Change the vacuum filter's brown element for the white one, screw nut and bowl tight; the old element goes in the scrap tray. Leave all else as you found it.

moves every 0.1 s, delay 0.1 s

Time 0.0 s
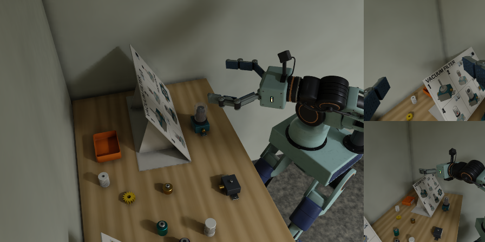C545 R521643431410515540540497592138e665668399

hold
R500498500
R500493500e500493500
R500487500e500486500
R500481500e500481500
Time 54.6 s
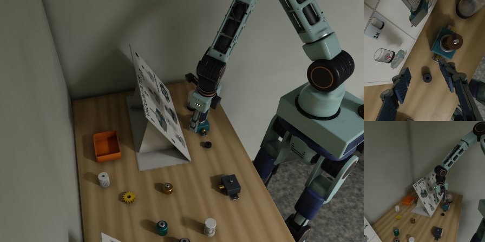C545 R515723476491597521560488579060e567595505

R502492526505514510500
R506495529504514511500e516486491
R508499532504513511500e515489494
R509507529503510509500e507496498
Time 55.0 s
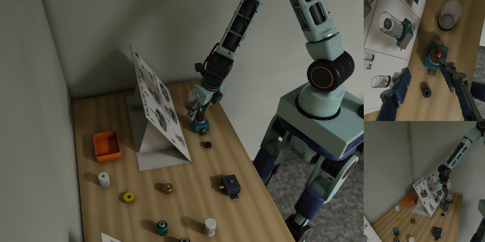C545 R516720487482593531577493563060e574588500

R509516521502507507500e497504504
R505522511
R501524503500501501500
R500522500
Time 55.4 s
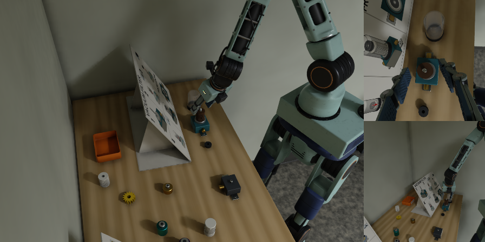C545 R519725496476590537584500554060e573589501

R500518500
R500509499
hold
R500500500
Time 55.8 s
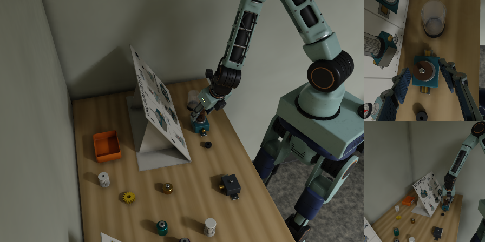C545 R519733496477590537584500554060e567595504

hold
R500500500500500500460
R500500499500500500460
R501500500500500500460
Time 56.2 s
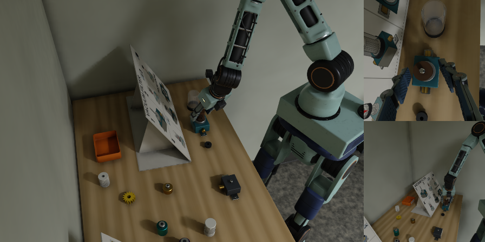C545 R519733496476590537584500554059e567595504

R500500500500500500460
R500500500500500500463
hold
R500499500
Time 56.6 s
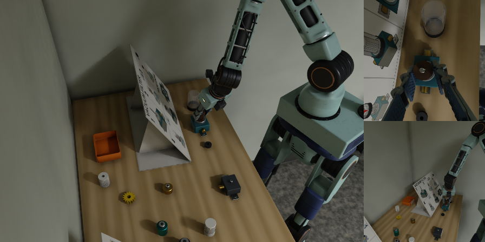C545 R519733496476590537584500554033e566595504

R500493500
R500486500
R500477500e519483492
R500470501e526479488
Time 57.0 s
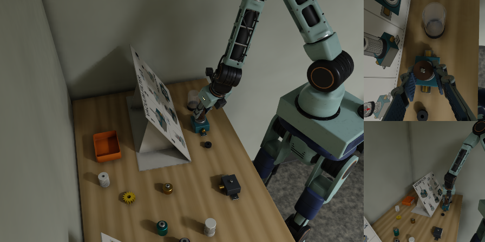C545 R519730496476590537584500554033e569593502

R498466500e531477484
R496463499500499500500e533478481
R490456498499497500500e537478479
R484452497499496500500e537481480
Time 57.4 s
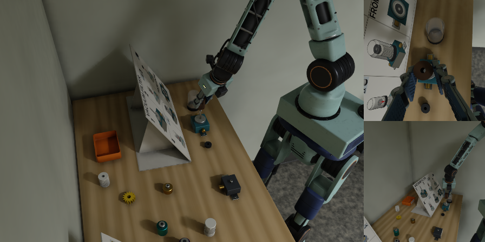C545 R519715496476590536584500554033e582583496

R478452495497494500500e530487485
R473454493496493500500e522492492
R469457491495493501500e513497502
R466459490495492501500e505502511
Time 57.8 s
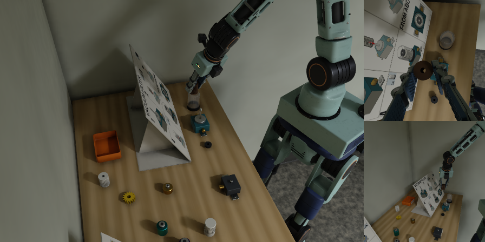C545 R510695493473591530579503561033e595576489

R463462488494491502500e497507520
R461466487493492502500
R458469485492492503500
R456473483492492503500
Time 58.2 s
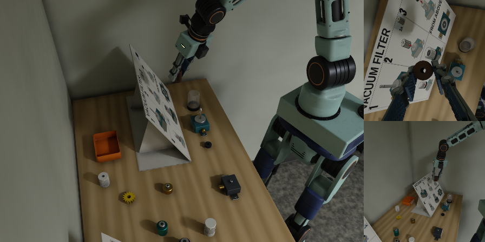C545 R494678488468593518571511570033e595579496

R454479483493492503500
R452485482493493502500
R450493480494494502500
R451501480496494502500
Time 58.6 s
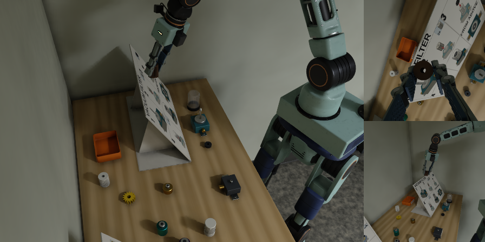C545 R474668481464593503562521576033e581587505

R452511481499495501500e453529498
R454520483501496500500e452532492
R458530484503496499500e455532486
R462536486505497499500e458532481
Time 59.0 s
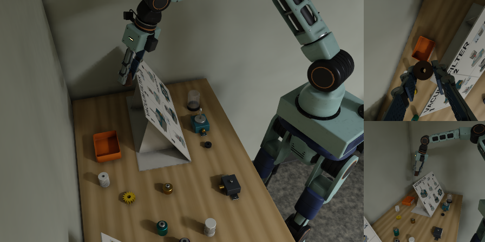C545 R454672474465594498556523580033e560601505

R467540489507498499500
R471543491507498499500
R475546493507498498500
R479549495507498498500
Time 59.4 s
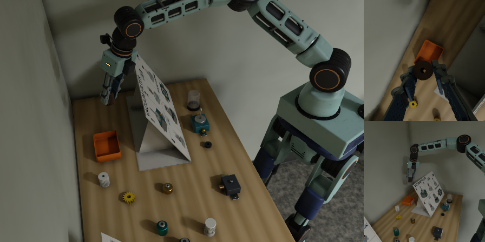C545 R439689469469595504553514584033e543615495

R483551496507498498500
R486552497506499499500
R490550498505499500500e485531488
R493545499504499500500
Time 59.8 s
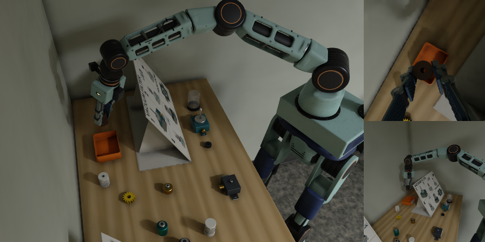C545 R431711467473596512551504586033e532630485

R496534499
R498521500501500500500
R500510500
hold
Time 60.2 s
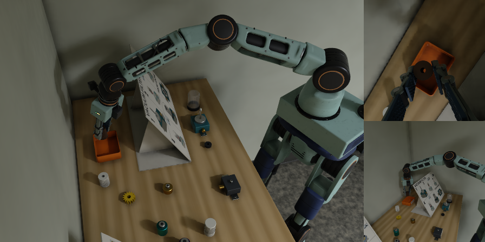C545 R429726466473595515550500587033e528639482

hold
hold
R501505502
R503511502
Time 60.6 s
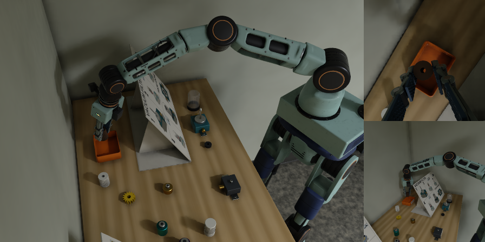C545 R429727466473595515550500587033e528640482

R504519503
R504524503
R503524503
R501521501
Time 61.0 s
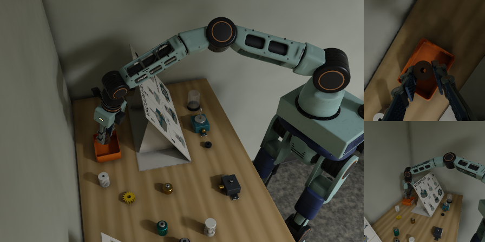C545 R430734467473595516550500587033e528642484

R500516500
R500513499
hold
R500501500
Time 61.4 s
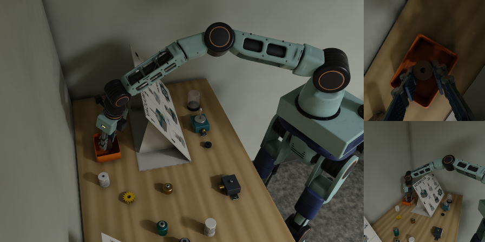C545 R430742468474595515550500587033e527646483

hold
hold
R500500500500500500514
R500500499500500500510
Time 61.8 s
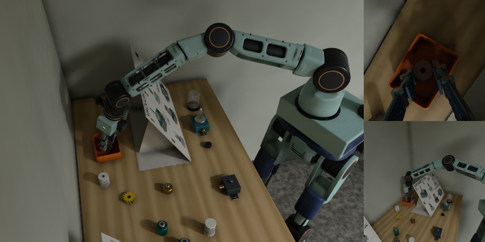C545 R431742468473595515550500587033e527646483

hold
R500500500
R500499500
R500493500
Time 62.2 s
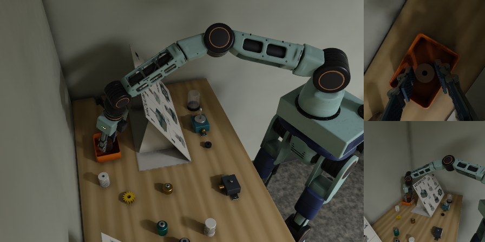C545 R430742468473595516550500587043e527646483

R500485500e502494504
R499475499
R497468496
R490470480502499502500
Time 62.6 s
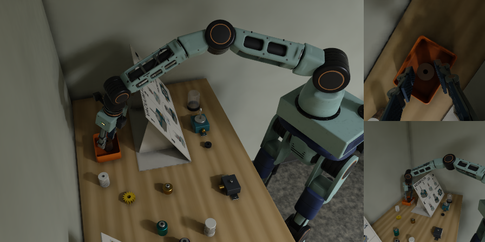C545 R430736467473595515550500587043e528643484

R483477464503498504500
R483483453503496506500
R489485452503495508500
R502488452503493510500e504482486
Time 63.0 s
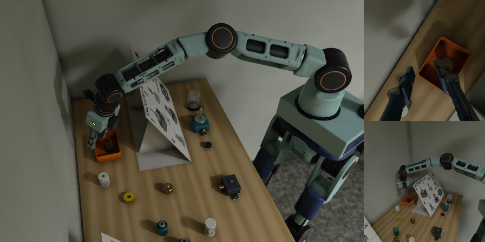C545 R424725454468593517547500588043e527641473

R514495453502491511500
R521506458502490511500
R522513465503491508500
R516515476503495505500
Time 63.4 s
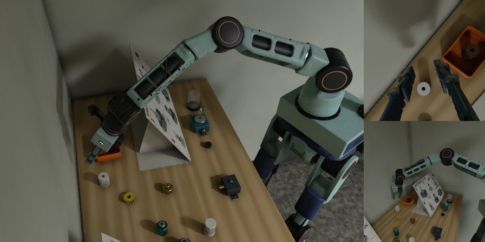C545 R428723435452586517536502593043e529631468

R508512486502497502500
R503507494
hold
hold
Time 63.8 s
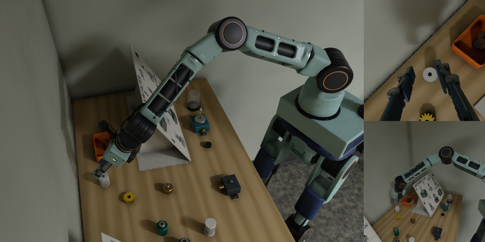C545 R432728427447583517531500595043e530629464

hold
R500504502500500500515
R501510503
R501520504e496510500
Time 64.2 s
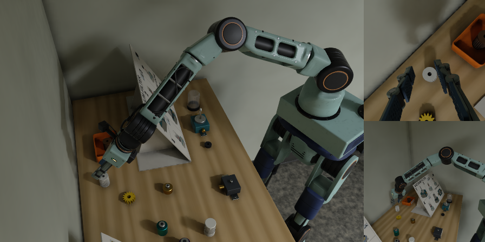C545 R432729428447583517531500595047e530630464

R501526504e494515500
R501527503e495515499
R501522501e496512497
R501517499e497510497
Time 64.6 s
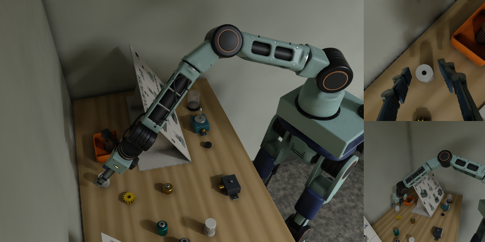C545 R433740429447583517531500595058e528635464

R500512500e498507498
R500507501e498505498
Re499502500
hold
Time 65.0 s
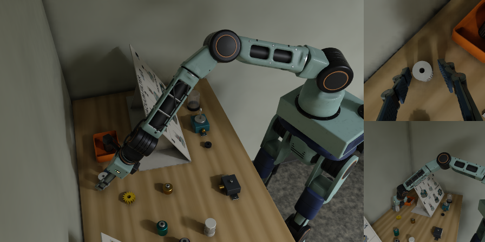C545 R433744429447583517531500595058e527638463

hold
R500500500500500500460
R500500500500500500460
R500500500500500500460
R500500500500500500460
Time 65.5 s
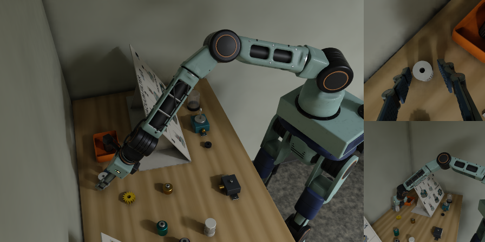C545 R433744429447583517531500595052e527638463

R500500500500500500460
hold
R500498500
R500492500
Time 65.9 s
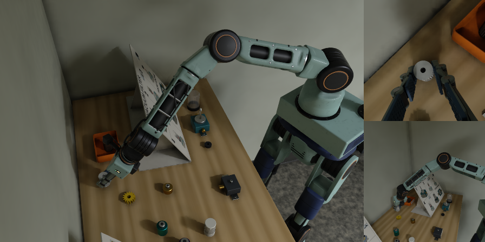C545 R433744429447583517531500595033e527638463

R501484500
R507472499500501500500
R515465498501503499500
R530466496501505498500e513467503
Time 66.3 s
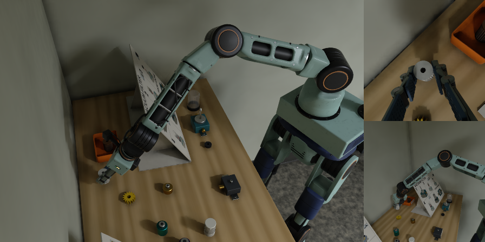C545 R434738429447583517531500595033e529633464

R544474494501507497500e515467502
R551479495501509497500
R554481495501510497500
R554483497501510497500
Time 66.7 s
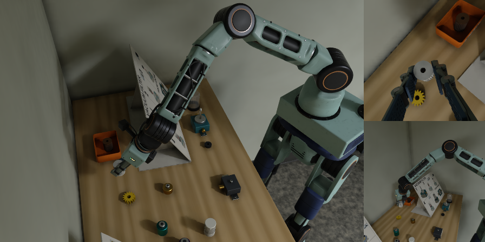C545 R451725426451584522540499592033e535618464

R554484499501511497500
R554485503501512497500e518477498
R554486508501514497500e518478501
R553488516501515497500e519478502
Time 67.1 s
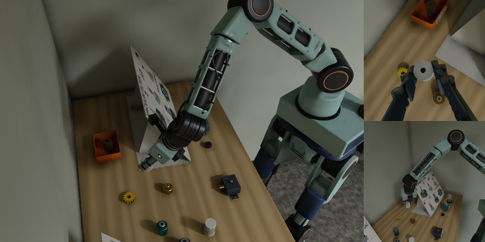C545 R474718426457585530554497584033e544606462

R551489522501515498500e520478504
R546492530501515498500
R541495537501515499500
R535497543501515500500
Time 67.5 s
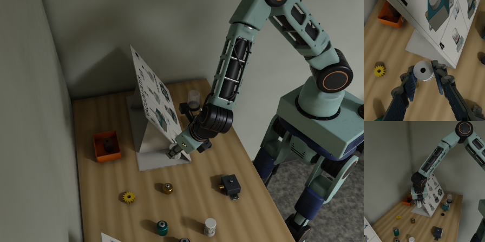C545 R496713434466585539570495571033e553595464

R532498547501514500500
R528500550501513500500e520485516
R524502552501512501500e520487516
R521503552501510502500e520488514
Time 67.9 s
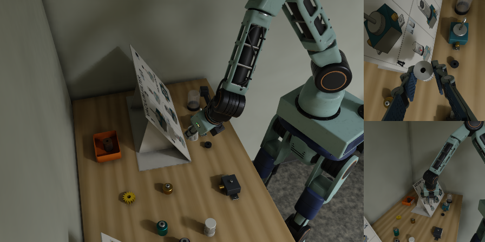C545 R511712454473585546583496556033e563587469

R520503552501509502500e519489513
R518504551501509502500
R515505547500508502500
R511505534500505501500
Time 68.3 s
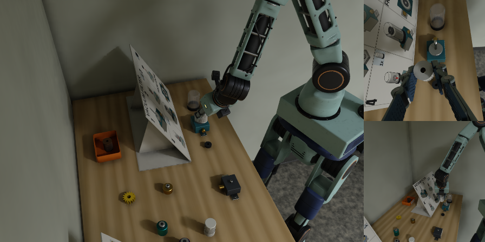C545 R520713476477583550590498543033e572583475

R508504521501503501500
R504503509
hold
R500500500
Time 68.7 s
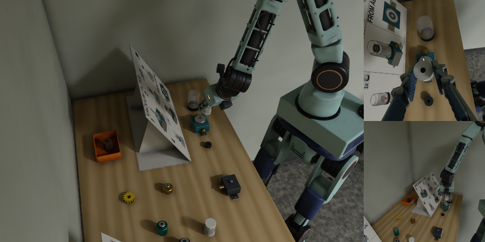C545 R524715487478583552592500538033e574582477

hold
R499500501
R496500506
R493501512
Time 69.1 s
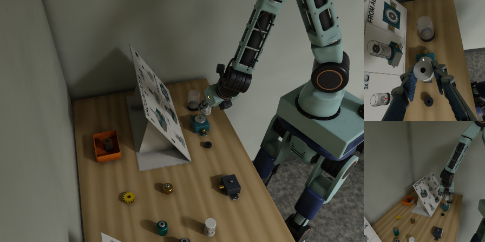C545 R523715487479583552592500538033e574582477

R490503519
R488504523
R492507517
R497510507
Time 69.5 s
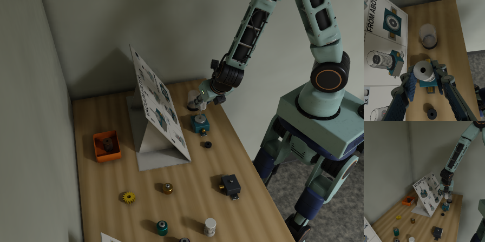C545 R519717496479583552592500538033e573583480

R499511500
R500511499
R500513500e487509507
R500517500
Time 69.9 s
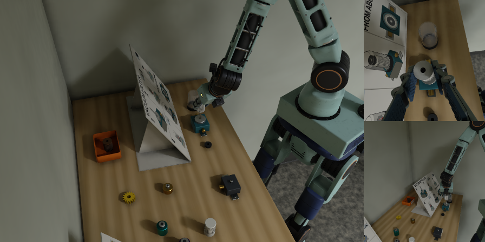C545 R519722496479583552592500538033e568586481

R500520500
R500521499499500500500
R500518500
R501514500
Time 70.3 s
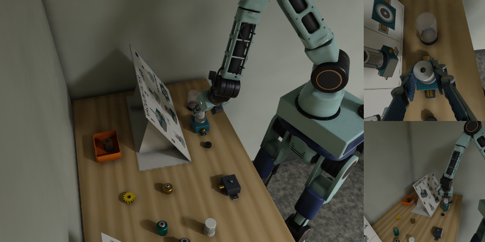C545 R519730496479583552592500538033e561591484

R501508499
hold
R500501500
hold
R500501500500500500517
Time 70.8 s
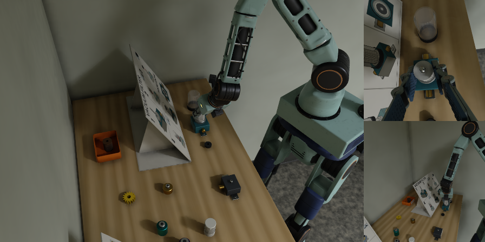C545 R519733496479583552592500538033e557594485

hold
hold
hold
R500498500
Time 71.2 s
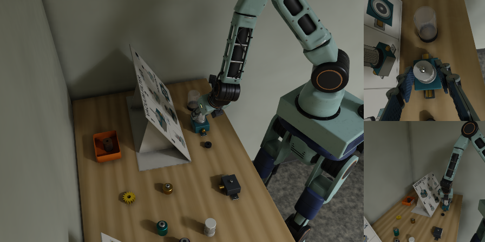C545 R519733496479583552592500538050e557594485

R499492500
R500484500
R501470500500499499500
R502459499501496497500
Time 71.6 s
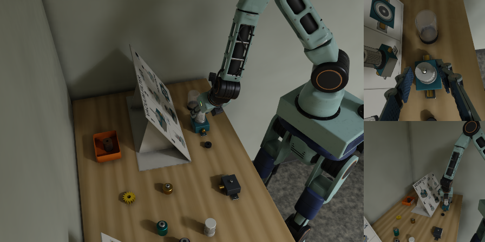C545 R519730496479583552592500538050e560592484

R505452497501492495500e550469490
R508452495501488492500e555472488
R509457495500486490500
R510464493499485490500
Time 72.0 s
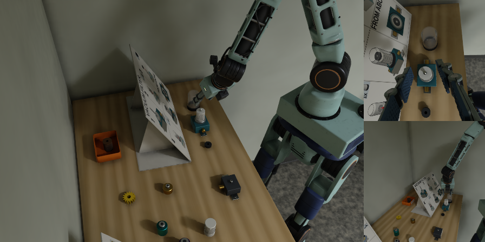C545 R521710495479584550587493549050e581579479

R510472493498485490500
R511479493497485490500
R510485492495484491500
R509491491494484491500
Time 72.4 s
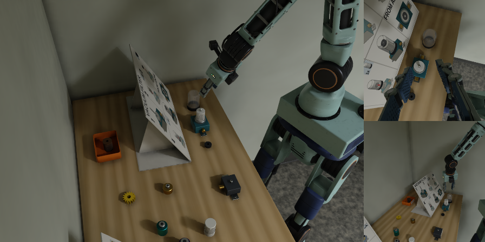C545 R526698491481589542572484567050e600573470

R508498491494484491500
R506504490494484492500
R506510489493485492500
R505515488493485492500
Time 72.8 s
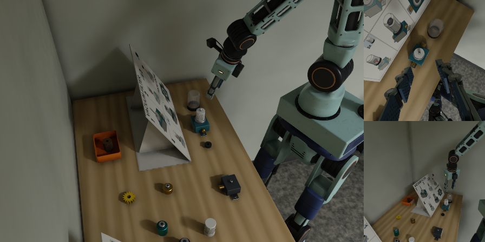C545 R529696487483594529552484584050e607572466

R502521487493484493500
R500525486493484493500
R499529485493484493500
R497534484493484494500
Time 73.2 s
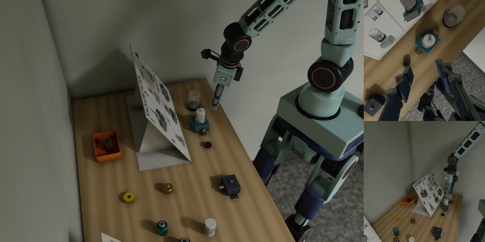C545 R530704481488598515529489595050e600573472

R495539484494484494500
R493542483495484494500
R492544484495485495500
R493543486496487496500
